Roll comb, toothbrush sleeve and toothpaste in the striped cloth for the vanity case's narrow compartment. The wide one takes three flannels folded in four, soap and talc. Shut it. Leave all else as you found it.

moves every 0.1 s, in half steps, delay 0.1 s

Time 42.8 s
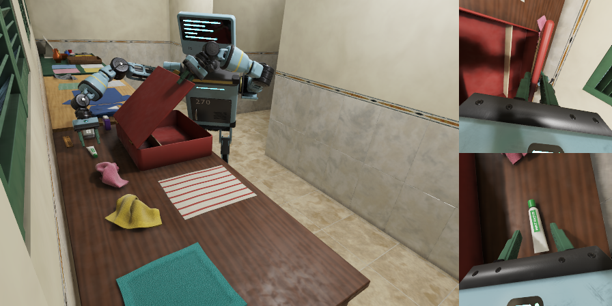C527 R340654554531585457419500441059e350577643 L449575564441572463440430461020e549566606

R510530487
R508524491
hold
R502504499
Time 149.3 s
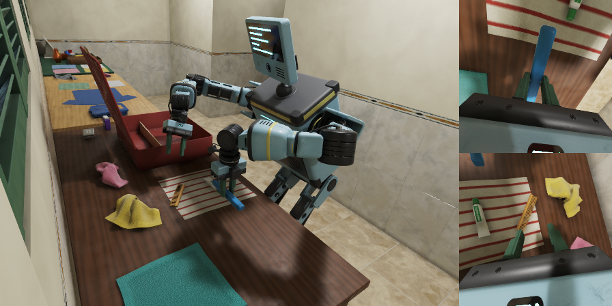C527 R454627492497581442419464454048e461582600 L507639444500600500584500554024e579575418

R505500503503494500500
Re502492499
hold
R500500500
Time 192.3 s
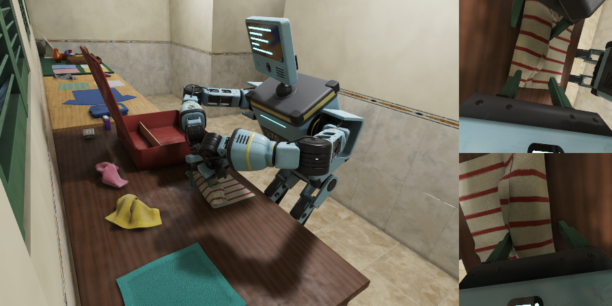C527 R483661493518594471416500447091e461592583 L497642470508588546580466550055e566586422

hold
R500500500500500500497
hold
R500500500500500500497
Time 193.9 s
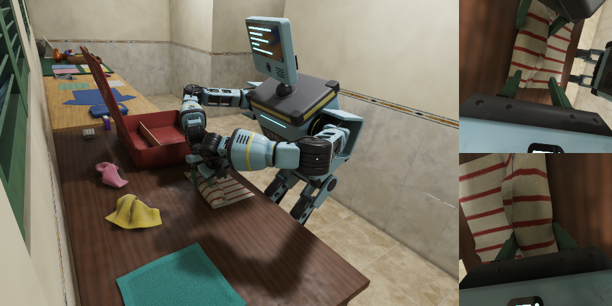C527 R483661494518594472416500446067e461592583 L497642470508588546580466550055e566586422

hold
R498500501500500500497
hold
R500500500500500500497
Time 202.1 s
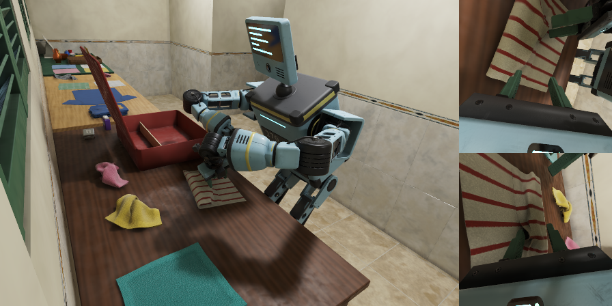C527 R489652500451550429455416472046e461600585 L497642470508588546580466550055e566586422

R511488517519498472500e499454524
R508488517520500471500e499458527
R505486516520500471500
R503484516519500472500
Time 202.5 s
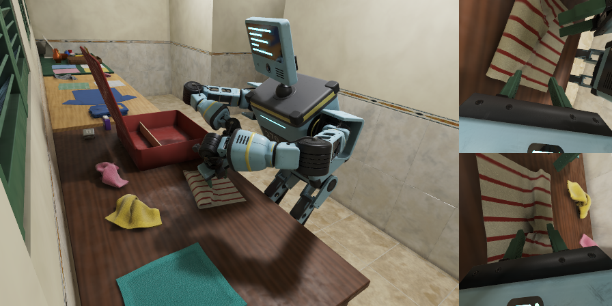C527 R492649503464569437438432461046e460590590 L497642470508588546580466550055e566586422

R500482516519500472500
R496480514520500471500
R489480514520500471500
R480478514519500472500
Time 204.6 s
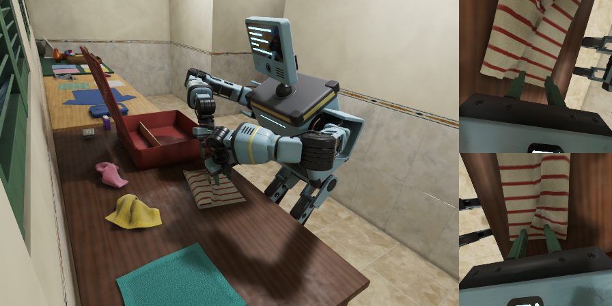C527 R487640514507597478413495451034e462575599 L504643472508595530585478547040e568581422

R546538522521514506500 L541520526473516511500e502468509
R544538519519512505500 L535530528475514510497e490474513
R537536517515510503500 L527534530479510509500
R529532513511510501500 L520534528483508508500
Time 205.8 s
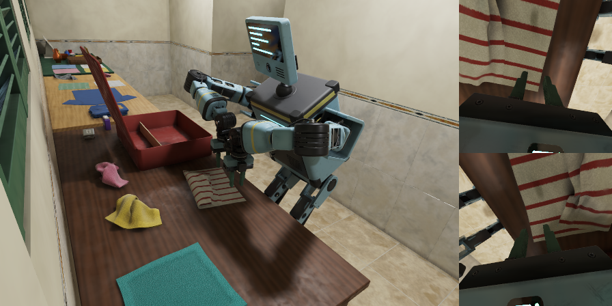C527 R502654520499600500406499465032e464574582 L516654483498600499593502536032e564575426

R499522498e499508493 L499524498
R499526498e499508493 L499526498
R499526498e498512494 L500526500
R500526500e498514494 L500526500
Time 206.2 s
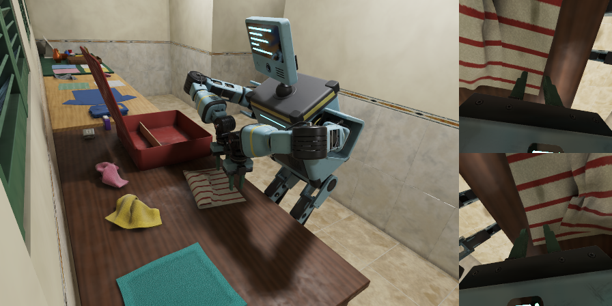C527 R502658520499600500406500465032e464576581 L516658483498600500593502536032e563577426

R500520500 L499522498
R500514500 L499516498e492502506
L497506500498502501500e495496504
R498502501
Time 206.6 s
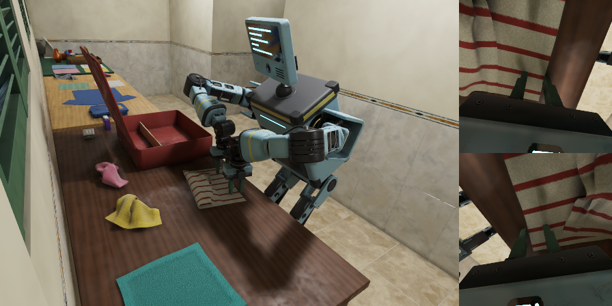C527 R502663520499600500407500465032e464579580 L516663483498600500593502536032e562579427

L500502500500500500500
hold
R500500500
R500502500
R500504500
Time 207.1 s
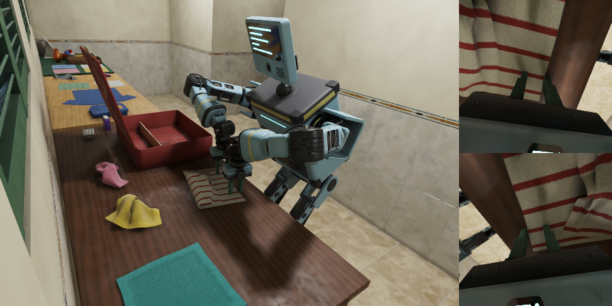C527 R502663520499600500406499465032e464579580 L516663483498600499594502535032e562579427

hold
hold
R499502498500500500497 L499502498500500500497
R496502498 L496502498
R495502497500500500497 L495502497
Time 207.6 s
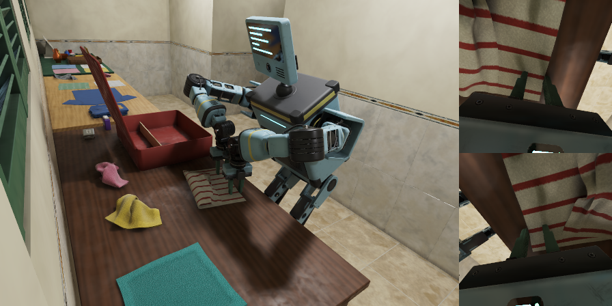C527 R502663520499600500406499465029e464579580 L516663483498600499594502535029e562579427

R493502498 L495502497500500500497
R493502498500500500497 L496504498
L496504498500500500497
R496502498500500500497 L495502497
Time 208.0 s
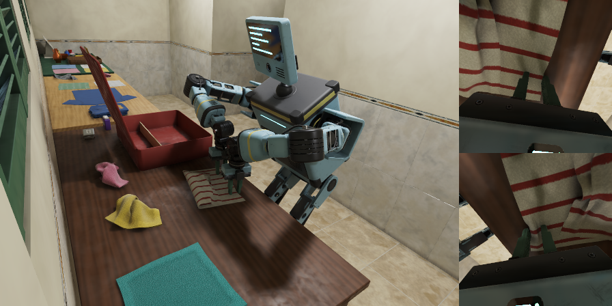C527 R500663520499600500406499465023e464579580 L515663482498600500594502535024e561579427

R493502498 L495502497500500500497
R493502498500500500497 L493504498
R495502497 L493504498500500500497
R495502497500500500497
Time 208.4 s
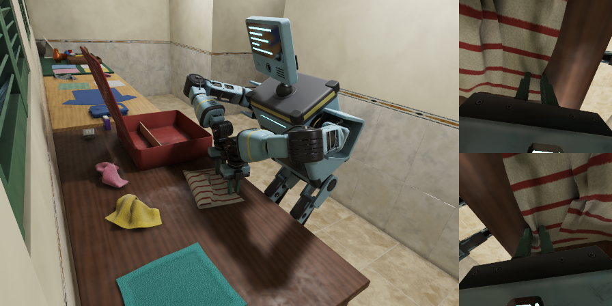C527 R499663519499600500406499465017e464579580 L514663482498600500594502535018e561580427

R496502498 L496504498500500500497
R497502500500500500497
L499504498500500500497
R497502500500500500497
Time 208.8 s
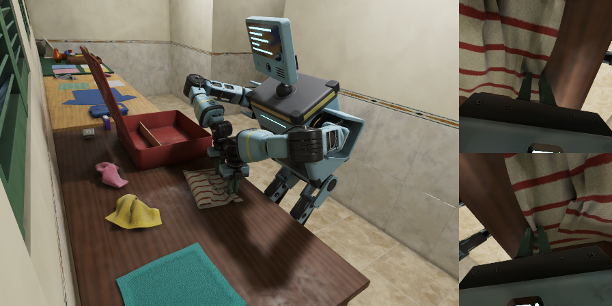C527 R499663519499600500406499465011e463579581 L513663482498600500594502535013e561580427

L500504500499500498497
R500502500
L500504500500500500497
hold
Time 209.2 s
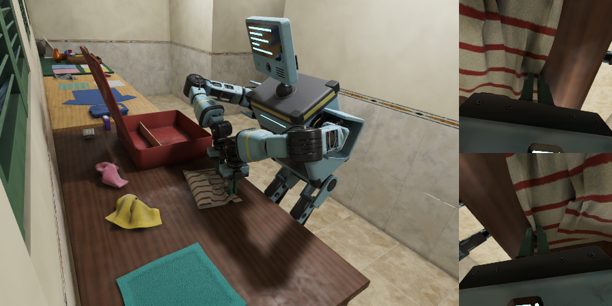C527 R499663519499600500406499465008e463580581 L513663482498600499594502535004e561580427

L500504500500500500497
hold
hold
hold
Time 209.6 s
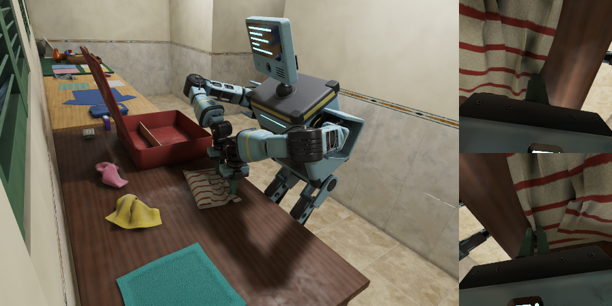C527 R499663519499600500406499465008e463580581 L513663482498600499594502535000e561580427

R500502500500500500497
hold
hold
hold
R500502500499500498497
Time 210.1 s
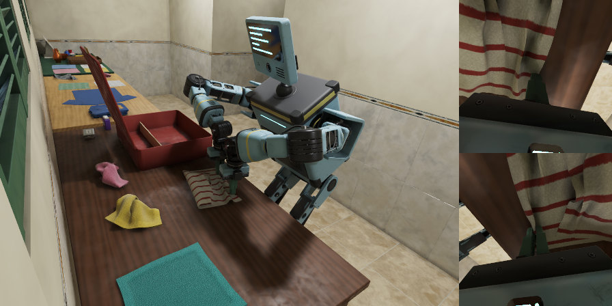C527 R499663519499600500406499465006e463579581 L513663482498600499594502535000e561580427

R500502500499500498504
R500502500500500500504
hold
hold
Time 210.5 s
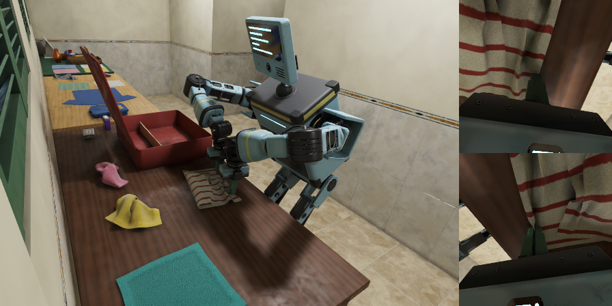C527 R499663519499600499406499465002e463580581 L513663482498600499594502535000e561580427

L503504500500500500512
L508504504
L514504504
L518504506500500497500
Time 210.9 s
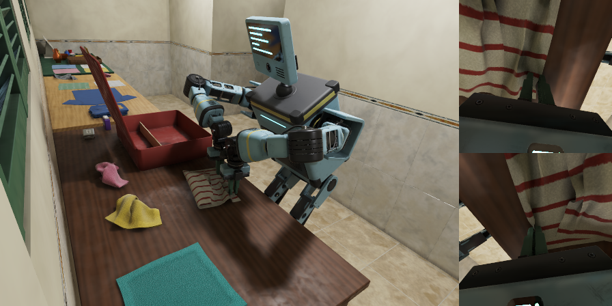C527 R499663519499600500406499465002e463580581 L514663482498600499594502535012e561580427

L518504506
L518502506
L517502505
L511504504500500497500
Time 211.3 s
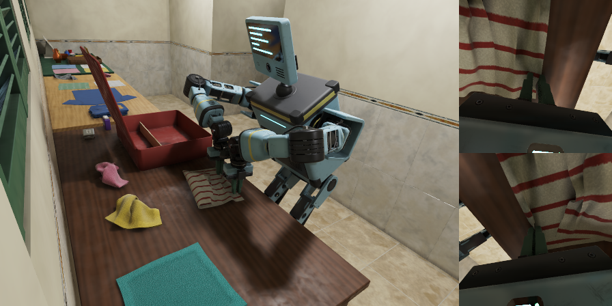C527 R499663519499600500406499465002e463580581 L517663483499600500594501535012e562580427

hold
L503502500
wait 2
L500496500
L499490498500500500500
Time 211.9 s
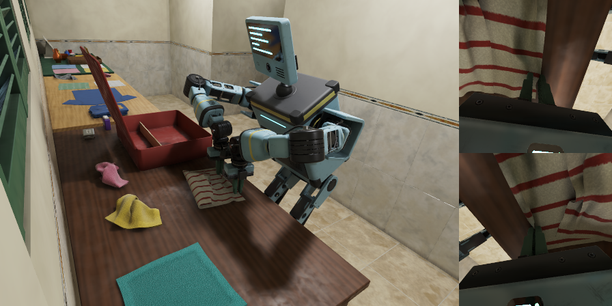C527 R499663519499600500406499465002e463580581 L518663484500600500593500535012e562580427

L492492496e501490502
L488496494
L489500496
hold
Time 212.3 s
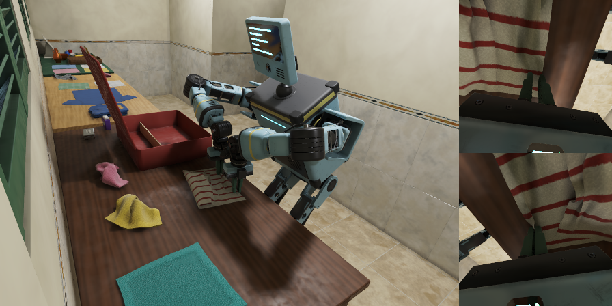C527 R499663519499600500406499465002e463580581 L517661483500600500594500535012e562579427

L500500500
hold
L500500500500500500520
hold
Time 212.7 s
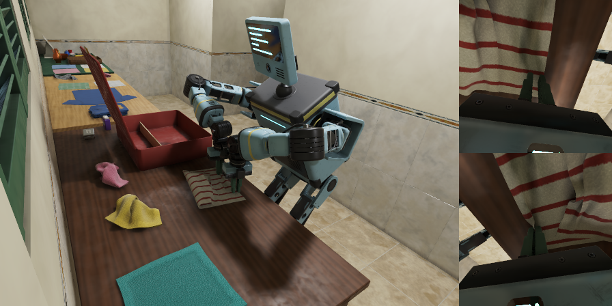C527 R499663519499600500406499465002e463580581 L516661483500600500593500535013e562579427

hold
hold
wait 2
L500504500
L501508502
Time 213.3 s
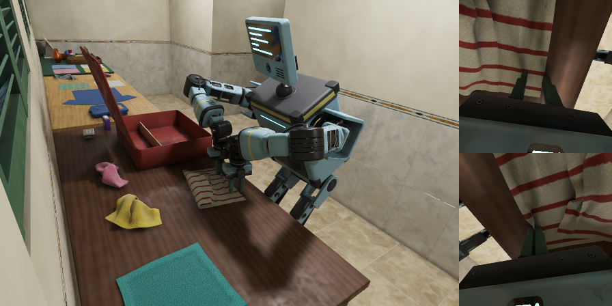C527 R499663519499600500406499465002e463580581 L516661483500600500593500535032e562579427

L501508502
L500508500
hold
hold
L499504498500500500497
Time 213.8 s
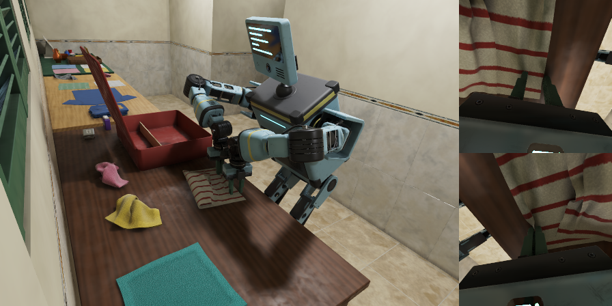C527 R499663519499600500406499465002e463580581 L516663483499600500594501535032e561580427

L496504498
L495504497
L496504498500500500497
L496504498
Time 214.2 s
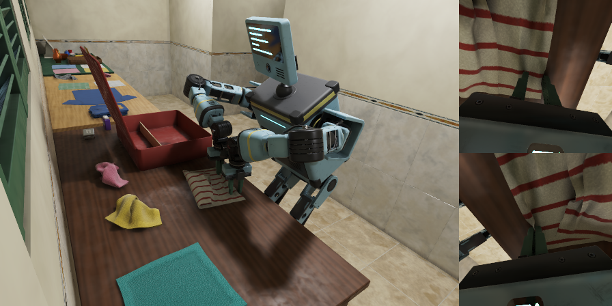C527 R499663519499600500406499465002e463580581 L516663483499600500594501535026e561580427

L495504497500500500497
L495504497
L495504497502500499497
L495504497
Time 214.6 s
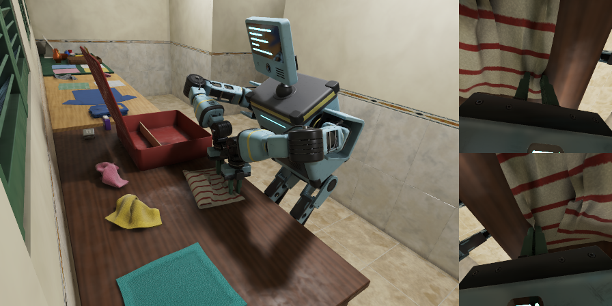C527 R499663519499600500406499465002e463580581 L515663482499600500594501535020e561580427

L495504497499500498497
L495504497
L496504498500500500497
L496504498
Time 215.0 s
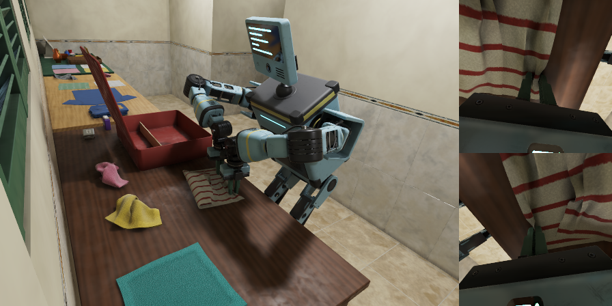C527 R499663519499600500406499465002e463580581 L514663482499600499594501535013e561580427

L499504498500500500497
hold
L500504500500500500497
hold
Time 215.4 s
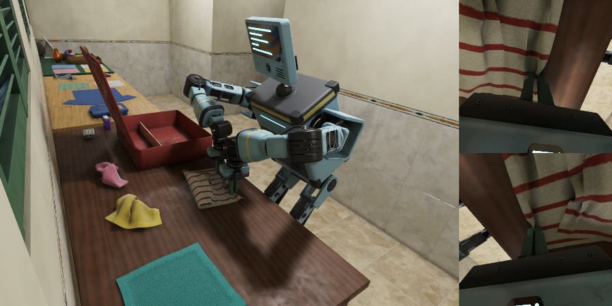C527 R499663519499600500406499465002e463580581 L513663482499600500594501535007e561580427

hold
hold
L500504500500500497497
hold
L500504500500500500500
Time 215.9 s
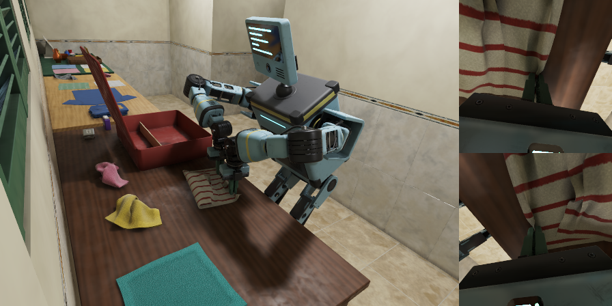C527 R499663519499600500406499465002e463580581 L513663482499600500594501535006e561580427

hold
hold
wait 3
R497494500 L499496498
R496486498502500499500 L496486498
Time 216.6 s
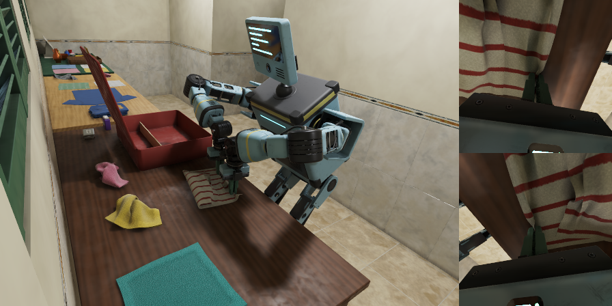C527 R499663519499600500406499465002e463580581 L513663482499600500594501535006e561580427

R492476496 L490476498
R491470495 L489470496
R488468494 L488468494e503482503
R486470496 L485470494e501482504
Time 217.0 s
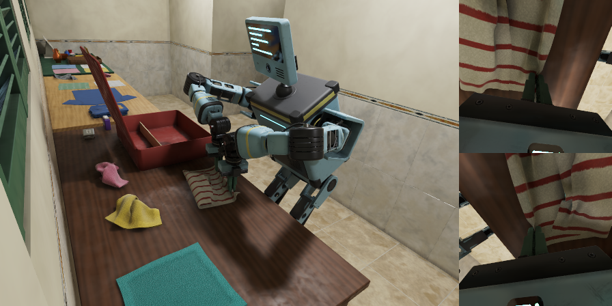C527 R497658518500600500406500465002e464578582 L511657481499600500594501535006e561578427

R485470494 L482470494e499484506
R482472494 L482472494500500497500e498486507
R481472492 L481472492
R480474491 L481474492500500500500
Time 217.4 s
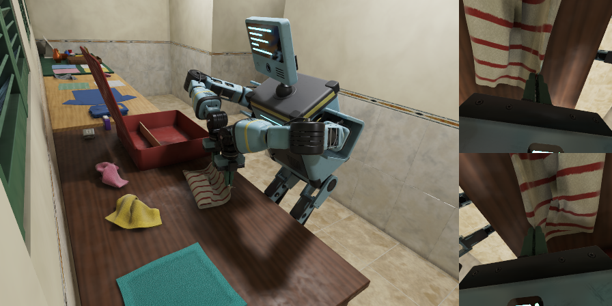C527 R493651517500600500406500465002e464575584 L508651480500600500594500535004e561575428

R477476490e504486502 L477476490
R474480490 L477480490500500500497
R474482490 L474482490500500500500
R473482489 L473482489
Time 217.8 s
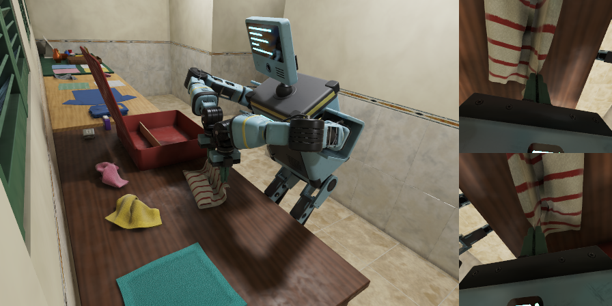C527 R488646515500600500406500465002e464572585 L503646478500600500593500535002e561573430

R473484489 L473484489
R473488489 L471486490
R470492488 L470492488
R469496487 L470496488
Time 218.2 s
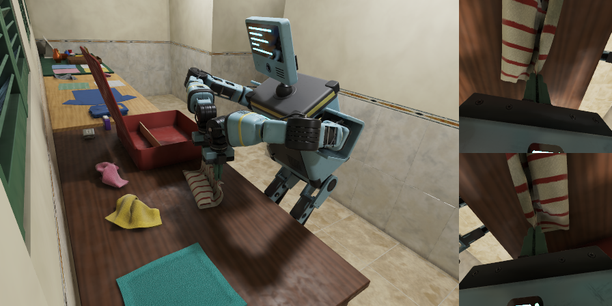C527 R482643513500600500406500465002e464572586 L496642476500600500594500535002e559573431

R469498487 L469498487
R469500487e501502494 L467500488e484502513
R469504487e501502492 L467504488e483504514
R469504487e501504492 L468504490e484504513
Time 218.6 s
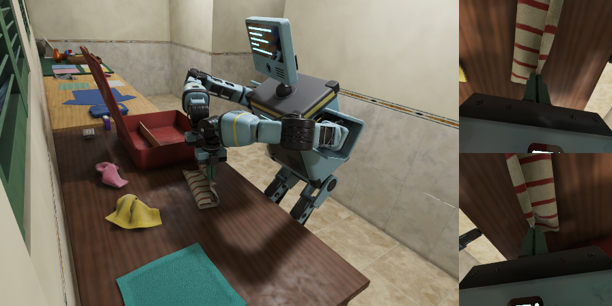C527 R475642510500600500406500465002e464573585 L489642473500600500594500535002e555574434

R469506487 L470506488
R470508488 L470508488
R471514490 L470512488
R473518489500500500500 L473516489
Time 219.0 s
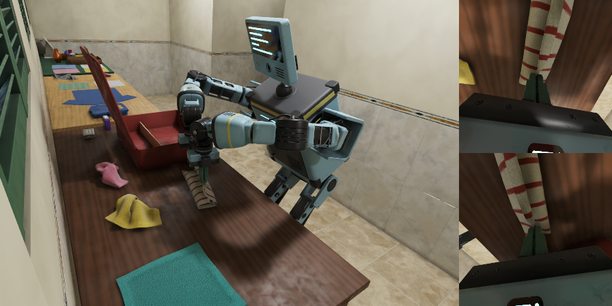C527 R468644507500600500406500465002e464575583 L483644470500600500593500536002e552576436

R474520490 L474522490
R477522490 L476522489
R480526491 L478524492
R481526492 L481526492
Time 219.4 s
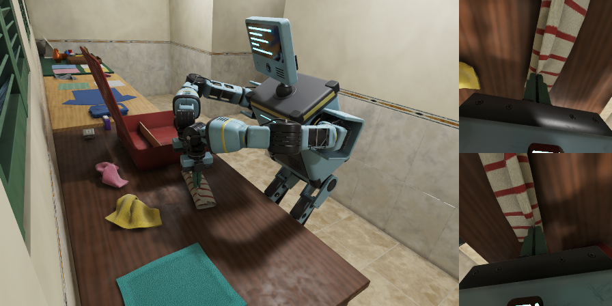C527 R463649505500600500406500465002e464579581 L477648468500600500594500535002e548580439

R484524493 L482526494
R484522493e501508489 L482522494
R485518494 L487516493
R489512496 L491512495
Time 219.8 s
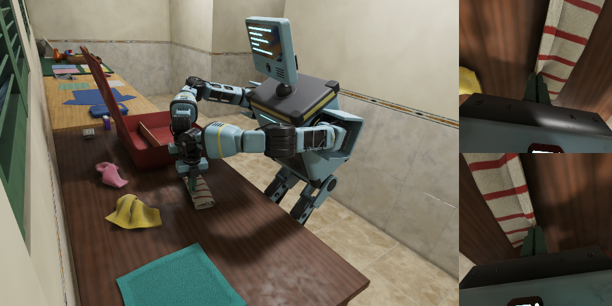C527 R459654504500600500406500465002e463582579 L473653467500600500593500535002e545584441

L494506499
R499502498 L498502501
hold
hold
R497504500 L499506498
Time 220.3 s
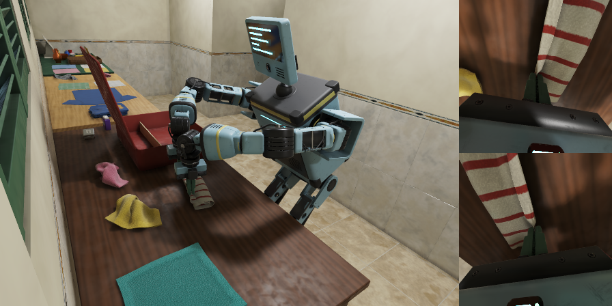C527 R458655503500600500406500465002e463583578 L472655466500600499594500535002e544586442

R496510498 L496510498
R496514498 L493512498
R496512498 L493512498
R497508500
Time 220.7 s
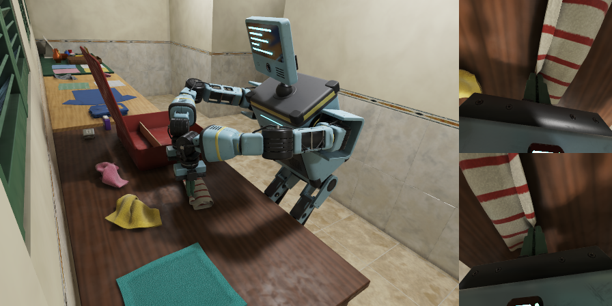C527 R457657503500600500407500464002e463584578 L472656466500600499594500535002e544587443

hold
hold
hold
R489504496502500499520 L489506496500500500520e490502510
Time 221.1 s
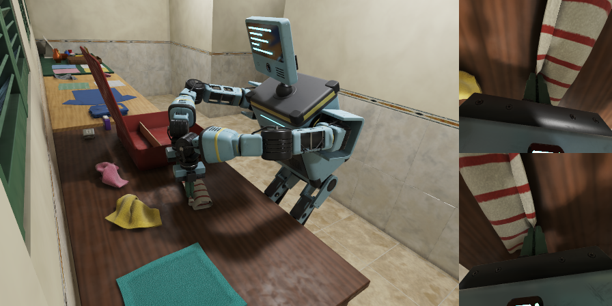C527 R457658503500600500406500465002e463585577 L471657466500600499593500535002e543588443

R481510492 L477510490e488508517
R475512492 L473510489e485514520
R472508491 L473508486e482514522
R472510491 L474510487
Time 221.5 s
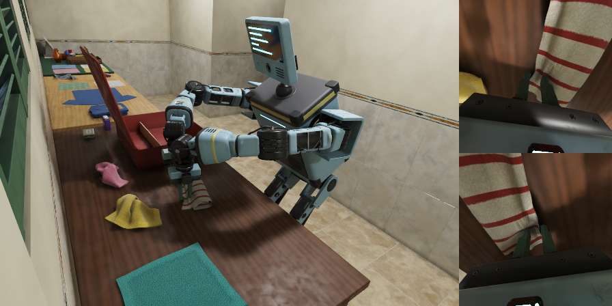C527 R452659502500600501406501465022e464586575 L467659464500600499593500536022e541589446

R472506491 L475506485501500502500
R472500494 L476500486
R472492497 L477492485
R480484498 L483482488
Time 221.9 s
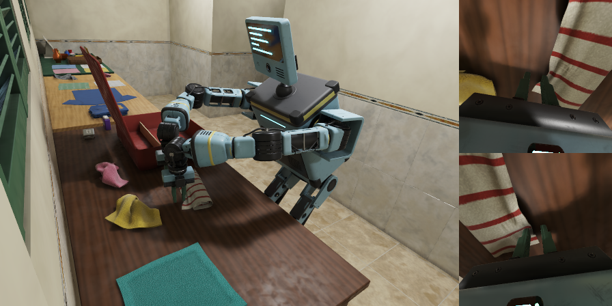C527 R446660500500600501407501464022e464589573 L461660461500600500594500535022e538593451

R490476500 L491476492
R498472501 L502472496
R504470505 L509472498
R511472507e499476511 L511472501
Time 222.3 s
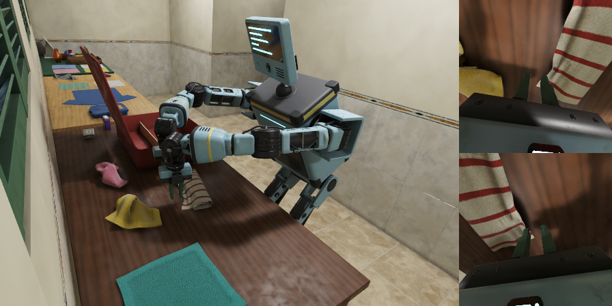C527 R444655501500600501407500464022e464587573 L460654459499600500593501535022e537591453

R512474508 L514474504
R513474510 L517474505
R516476510 L519476505
R518478509 L521478506e515472483
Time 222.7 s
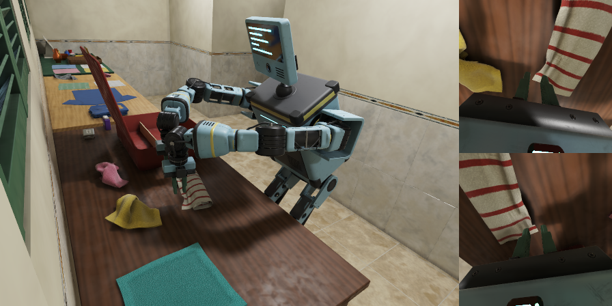C527 R447649503500600501406500465022e464583576 L463649460499600500594501535022e539587449

R522480511 L523482507
R523484512 L525484505
R524488514 L526488507
R526488513 L528488509
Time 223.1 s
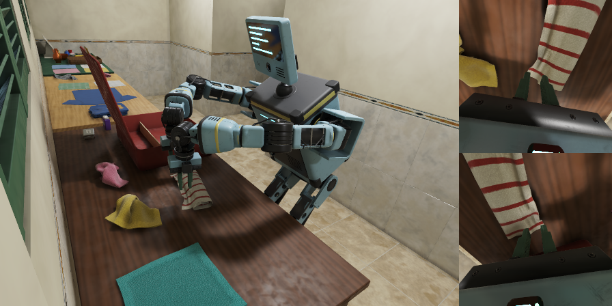C527 R452645505500600501406500465022e464580579 L468645461499600500594501535022e543582445

R526490513 L528490509
R526492513 L529492507
R526492513 L530494509
R527494514e501484514 L529496510
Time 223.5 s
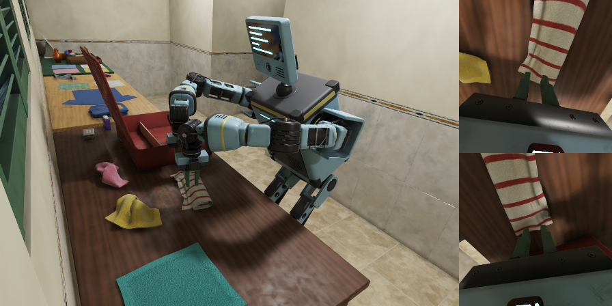C527 R458643508500600501406500465022e463578583 L475643463499600500593501535022e548579440

R526498513 L525498508499500498500
R516500507 L517500505
hold
L500500500
